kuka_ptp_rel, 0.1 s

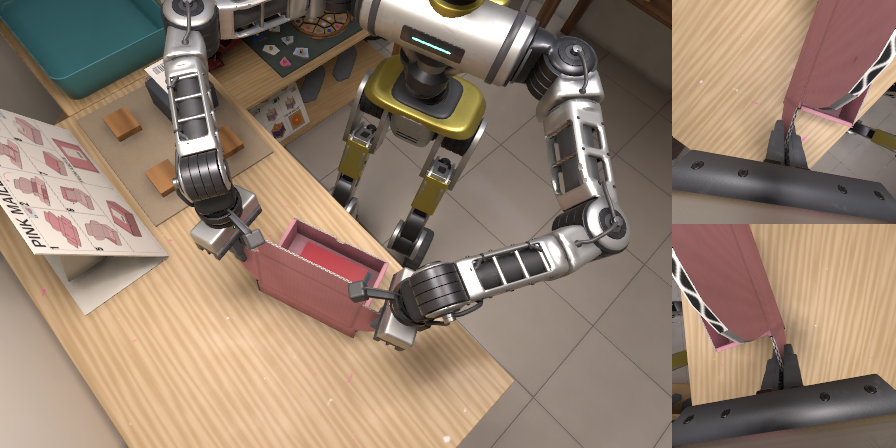R joints 96 31 -95 74 101 -78 -43, 554 -135 164, 7 20 -98, 99 -9 5, 2. L joints 82 30 -73 75 86 -89 -39, 549 132 162, 7 -21 -98, -99 -13 -4, 2. Torso joints 413. Base. Camera 769 105 920, -41 -14 -90, -46 89 7

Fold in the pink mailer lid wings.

R: PTP_REL {A1 0.10, A2 0.64, A3 -0.22, A4 1.63, A5 -0.80, A6 0.65, A7 4.99}
R: GRIP(3.1)
L: PTP_REL {A1 -0.21, A2 0.59, A3 0.09, A4 1.84, A5 -0.74, A6 0.15, A7 5.34}
L: GRIP(3.1)
